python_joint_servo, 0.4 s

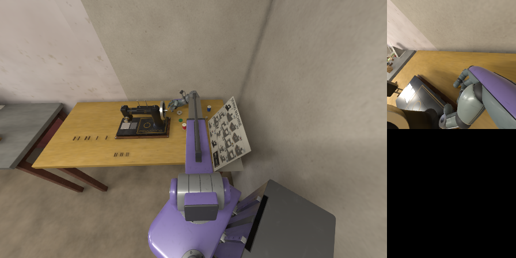R joints 54 75 262 60 -80 -8, 624 -437 894, 24 89 -38, 85 -38 -37, 22, tips 16 20 106, 16 77 106, 6 36 86, -8 31 78, -18 32 70. Torso joints 697. Base. Head -55 52. Camera -1 107 1670, 35 -50 -79, -82 -58 0
arm.servo_j([0.935, 1.302, 0.262, 1.040, -1.404, -0.134])
arm.gripper.move(0.022)
arm.move_thumb(0.016, 0.020, 0.106)
arm.move_index(0.016, 0.077, 0.106)
arm.move_middle(0.006, 0.036, 0.086)
arm.move_ring(-0.008, 0.031, 0.078)
arm.move_little(-0.018, 0.032, 0.070)
torso.move(0.697)
base.move(0.000, 0.000, 0.000)
head.move(-0.958, 0.908)

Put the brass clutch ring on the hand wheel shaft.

arm.servo_j([0.838, 1.317, 0.285, 0.912, -1.234, -0.523])
arm.gripper.move(0.021)
arm.move_index(0.016, 0.076, 0.105)
arm.move_middle(0.007, 0.036, 0.087)
arm.move_ring(-0.009, 0.031, 0.078)
